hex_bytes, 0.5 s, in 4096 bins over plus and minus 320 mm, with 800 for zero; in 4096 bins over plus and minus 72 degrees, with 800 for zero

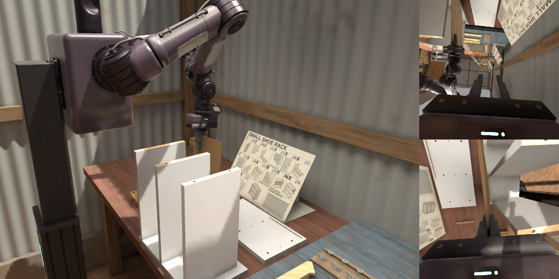R -33 381 1081, -7 99 -11, -80 -12 -58, 4. L -5 147 1436, 52 42 -74, 82 0 57, 28. Base. Camera 711, 0 31 95, 100 -1 0

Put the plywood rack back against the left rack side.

80483682780B7F47F1FFF800800800800800800BF7800800800
